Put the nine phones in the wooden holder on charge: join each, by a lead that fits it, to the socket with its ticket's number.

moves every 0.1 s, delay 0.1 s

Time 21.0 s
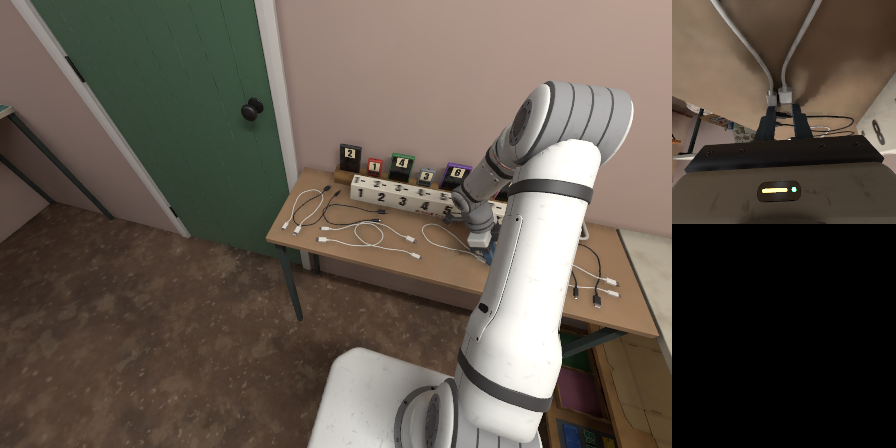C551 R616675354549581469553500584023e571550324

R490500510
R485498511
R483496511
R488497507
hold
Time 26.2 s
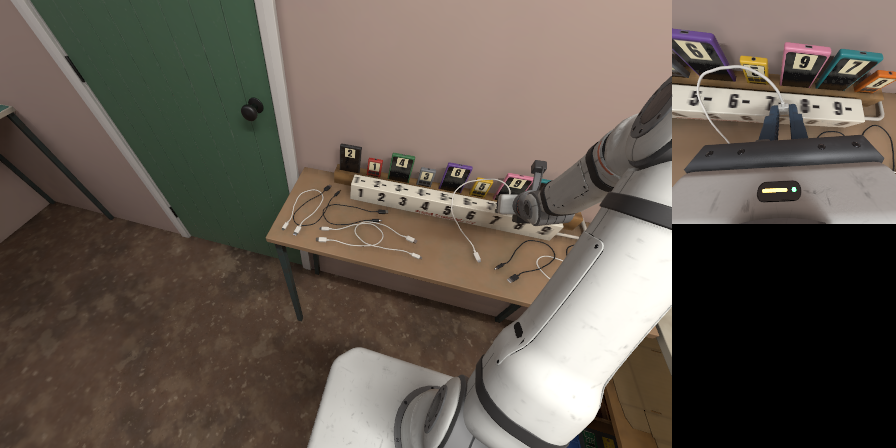C551 R624647383524567570597486481014e580531297

R504510514509504507500
R502508508506503504500
R501505503
R500503501
R500502500
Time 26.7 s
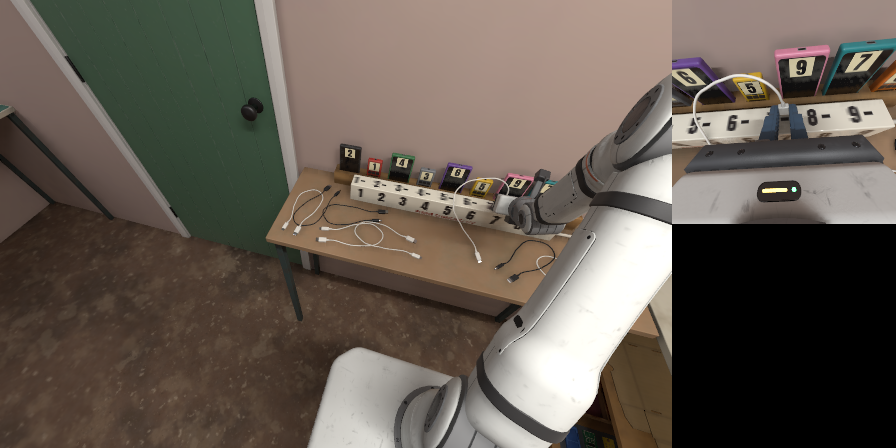C551 R626651389522558578596500473014e585537304

hold
hold
hold
hold
hold
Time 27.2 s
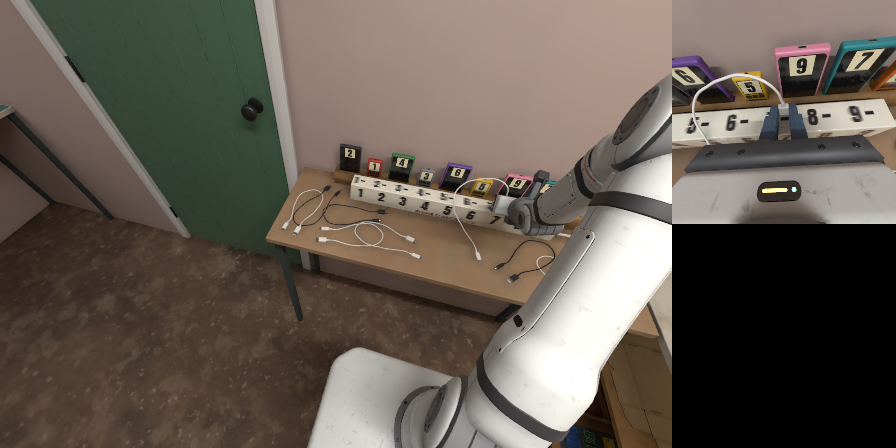C551 R626652389522558578596499473014e585538304

R499502499
R499505498
R499507498
R500506499
R500505499
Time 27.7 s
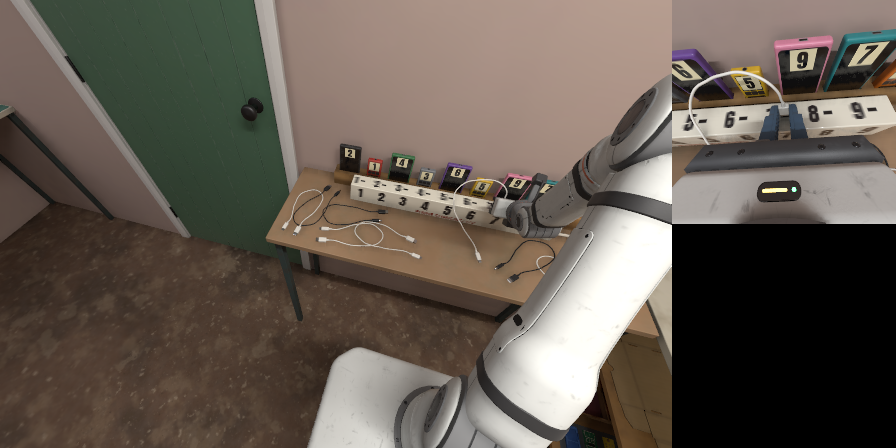C551 R625654389522558578596499473014e585539305

R500505499
R500508500
R500510500
R501510499499500501500
R501509499
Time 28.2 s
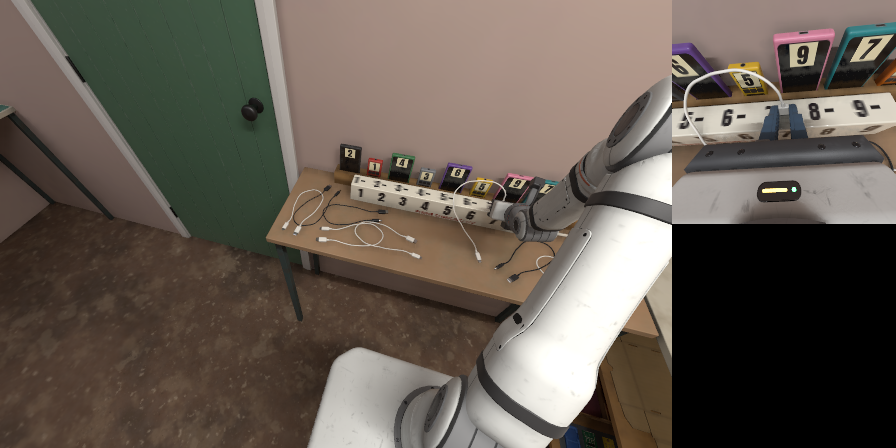C551 R626656389522557579596499473014e587540307

hold
hold
R500502500
R500499500
R500498500
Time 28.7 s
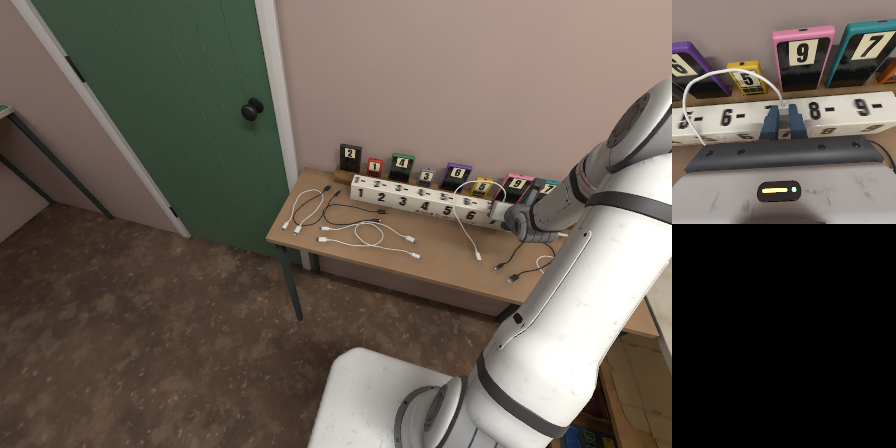C551 R626657389522558579596500473014e587541307

hold
R500498499
hold
R500498499500500500515
R500498499500500500510
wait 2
